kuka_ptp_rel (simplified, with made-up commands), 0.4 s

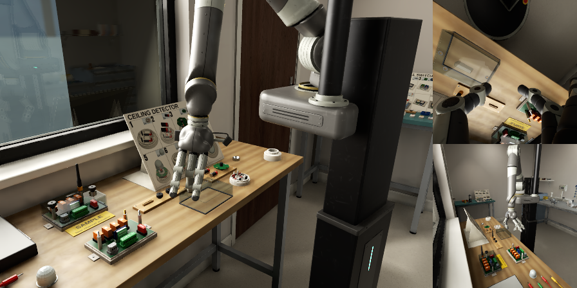R joints -55 37 1 136 0 2 -76, 262 318 122, 4 8 -100, -66 75 4, 54, tips 0 -40 176, 30 124 157, 0 37 178, -30 125 157. Torso joints 963. Base. Camera -462 858 550, 71 -62 -32, -66 -75 1

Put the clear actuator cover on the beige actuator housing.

PTP_REL {A1 14.00, A2 -0.17, A3 0.60, A4 2.08, A5 5.00, A6 1.23, A7 5.24}
GRIP(54.9)
